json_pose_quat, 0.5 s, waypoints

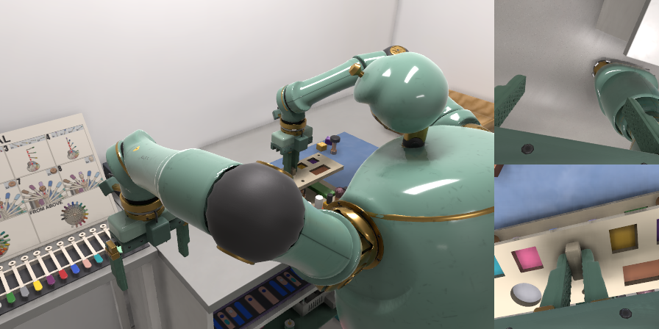R 494 -82 124, 0 0 -100, -5 -100 0, 14. L 329 437 217, 0 0 -100, 0 -100 0, 110. Base. Camera -184 672 745, 64 -56 -52, -66 -75 0
{"right": {"position": [0.494, -0.082, 0.124], "rotation": [0.002, 1.000, -0.027, -0.001], "gripper": 0.014}, "left": {"position": [0.329, 0.437, 0.217], "rotation": [0.000, 1.000, 0.000, -0.002], "gripper": 0.110}, "base": [0.000, 0.000, 0.000]}

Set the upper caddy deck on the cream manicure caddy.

{"right": {"position": [0.492, -0.082, 0.114], "gripper": 0.000}, "left": {"position": [0.328, 0.437, 0.217]}}
